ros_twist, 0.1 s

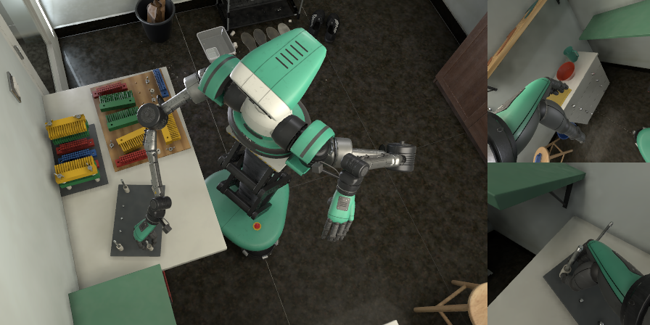R 597 -68 48, 13 32 -94, 93 -36 0, 5, tips 16 32 124, 16 60 125, 7 45 62, -10 43 56, -22 42 50. L 198 401 482, 1 0 -100, -87 -50 -1, 96, tips 15 12 123, 21 -106 124, 4 -106 125, -13 -107 122, -28 -104 102. Base. Camera 727 388 1766, -35 -22 -91, -65 75 7

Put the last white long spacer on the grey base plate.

right_twist: {linear: {x: 0.000, y: 0.000, z: 0.000}, angular: {x: 0.00, y: 0.00, z: 0.00}}
right_gripper: {position: 0.000}
right_thumb: {thumb_x: 0.010, thumb_y: -0.050, thumb_z: 0.010}
right_index: {index_x: 0.000, index_y: 0.050, index_z: 0.010}
right_middle: {middle_x: 0.000, middle_y: 0.000, middle_z: 0.000}
right_ring: {ring_x: 0.000, ring_y: 0.000, ring_z: 0.000}
right_little: {little_x: 0.000, little_y: 0.000, little_z: 0.000}
left_twist: {linear: {x: 0.000, y: 0.000, z: 0.000}, angular: {x: 0.00, y: 0.00, z: 0.00}}
left_gripper: {position: 0.096}
left_thumb: {thumb_x: 0.000, thumb_y: 0.000, thumb_z: 0.000}
left_index: {index_x: 0.000, index_y: 0.000, index_z: 0.000}
left_middle: {middle_x: 0.000, middle_y: 0.000, middle_z: 0.000}
left_ring: {ring_x: 0.000, ring_y: 0.000, ring_z: 0.000}
left_little: {little_x: 0.000, little_y: 0.000, little_z: 0.000}
cmd_vel: {linear: {x: 0.000, y: 0.000}, angular: {z: 0.00}}
